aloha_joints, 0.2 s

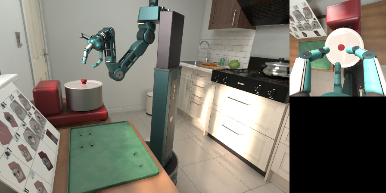R joints -67 37 139 32 -107 163, 187 440 319, 8 52 -85, 33 -82 -47, 53, tips 0 -34 153, 30 17 152, -30 18 153. Torso joints 614. Base. Camera -583 1102 445, 48 -82 -31, -85 -52 4
[-1.169, 0.639, 2.427, 0.552, -1.869, 2.845, 0.36, 0.000, -0.034, 0.153, 0.030, 0.017, 0.152, -0.030, 0.018, 0.153, 0.614, 0.000, 0.000, 0.000]

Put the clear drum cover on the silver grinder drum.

[-1.158, 0.647, 2.493, 0.569, -1.877, 2.864, 0.35, 0.000, -0.035, 0.153, 0.030, 0.018, 0.152, -0.030, 0.017, 0.153, 0.614, 0.000, 0.000, 0.000]
